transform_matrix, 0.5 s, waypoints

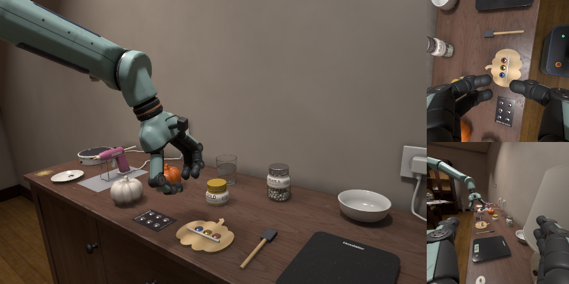R 600 -302 298, 27 96 -7, 96 -27 -1, 152, tips 0 -92 177, 15 90 178, -15 90 178. L 577 265 141, 28 -22 -93, -95 -18 -24, 31, tips 0 33 159, 15 -21 160, -15 -21 160. Camera 126 -203 413, 74 62 -27, 63 -77 -6
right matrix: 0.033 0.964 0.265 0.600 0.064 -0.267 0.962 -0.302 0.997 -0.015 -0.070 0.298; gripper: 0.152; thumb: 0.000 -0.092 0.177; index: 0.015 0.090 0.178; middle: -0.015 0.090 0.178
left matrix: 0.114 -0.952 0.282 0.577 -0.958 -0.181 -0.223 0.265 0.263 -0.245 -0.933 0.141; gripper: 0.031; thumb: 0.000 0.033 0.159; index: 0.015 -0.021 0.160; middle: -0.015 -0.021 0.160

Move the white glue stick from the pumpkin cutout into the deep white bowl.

right matrix: 0.033 0.964 0.265 0.600 0.063 -0.266 0.962 -0.302 0.997 -0.015 -0.070 0.298
left matrix: 0.014 -0.988 0.152 0.578 -1.000 -0.017 -0.023 0.248 0.025 -0.152 -0.988 0.097; gripper: 0.017; thumb: 0.000 0.021 0.159; index: 0.015 -0.018 0.160; middle: -0.015 -0.018 0.160
